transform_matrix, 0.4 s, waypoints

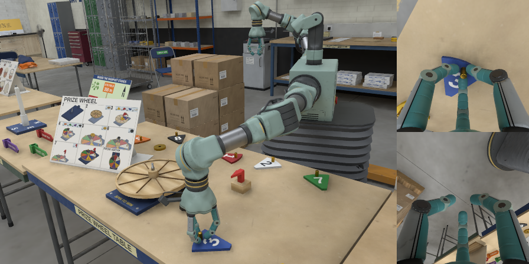R 383 -486 1130, 0 0 -100, 15 99 0, 30, tips 0 -23 147, 20 12 147, -20 12 147. L 225 805 825, 0 0 -100, 82 -57 0, 15, tips 0 15 147, 14 -8 147, -13 -8 147. Base. Camera -96 1484 1404, 39 -85 -35, -92 -39 -6
right matrix: -0.988 0.154 -0.003 0.383 0.154 0.988 0.003 -0.486 0.003 0.003 -1.000 1.130; gripper: 0.030; thumb: 0.000 -0.023 0.147; index: 0.020 0.012 0.147; middle: -0.020 0.012 0.147
left matrix: 0.575 0.818 -0.004 0.225 0.818 -0.575 0.001 0.805 -0.001 -0.004 -1.000 0.825; gripper: 0.015; thumb: 0.000 0.015 0.147; index: 0.014 -0.008 0.147; middle: -0.013 -0.008 0.147
base: 0.000 0.000 0.000

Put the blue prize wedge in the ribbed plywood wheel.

right matrix: -0.988 0.154 -0.002 0.383 0.153 0.988 0.004 -0.486 0.003 0.003 -1.000 1.130; gripper: 0.031; index: 0.020 0.011 0.147; middle: -0.020 0.011 0.147
left matrix: 0.574 0.819 -0.003 0.225 0.819 -0.574 0.002 0.805 0.000 -0.003 -1.000 0.824; gripper: 0.000; thumb: 0.000 -0.007 0.134; index: -0.013 0.008 0.128; middle: 0.013 0.007 0.128
